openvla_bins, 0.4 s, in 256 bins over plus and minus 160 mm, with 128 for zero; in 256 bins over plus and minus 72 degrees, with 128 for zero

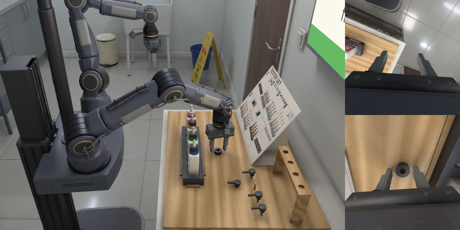R 198 145 1399, 0 85 53, -98 12 -18, 47. L -99 -254 1548, 0 85 53, -31 -51 81, 67. Base. Camera 907, 0 -85 -53

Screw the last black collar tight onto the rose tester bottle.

128 133 131 128 128 128 44 128 128 128 128 128 128 156 128 128 128
